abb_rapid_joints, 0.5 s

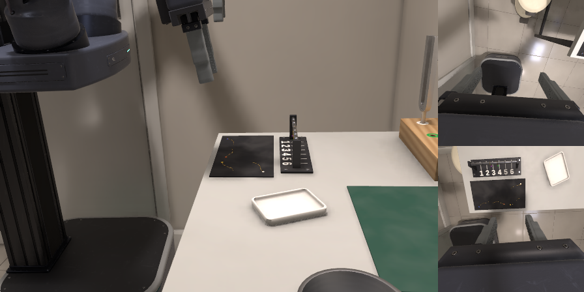R joints 31 25 -6 96 -12 38 -28, 436 -477 152, 18 -1 -98, -3 -100 0, 54. L joints -40 49 -1 84 -17 60 49, 439 -82 204, 0 0 -100, 0 -100 0, 110. Torso joints 518. Camera 489 -1102 269, -6 93 -35, 100 5 -5
T_ROB_R: MoveAbsJ [30.8,25.2,-6.1,96.3,-12.2,38.4,-27.9], vmax, fine, tool0;
T_ROB_R: g_MoveTo 54.2;
T_ROB_L: MoveAbsJ [-39.5,49.4,-1.3,84.1,-16.8,60.5,48.7], vmax, fine, tool0;
T_ROB_L: g_MoveTo 110.0;
Set_torso [518.3];

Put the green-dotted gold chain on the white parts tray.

T_ROB_R: MoveAbsJ [30.9,36.5,-2.4,94.2,-9.0,18.0,-25.5], vmax, fine, tool0;
T_ROB_R: g_MoveTo 10.8;
T_ROB_L: MoveAbsJ [-39.6,49.3,-1.3,84.1,-16.8,60.5,48.8], vmax, fine, tool0;
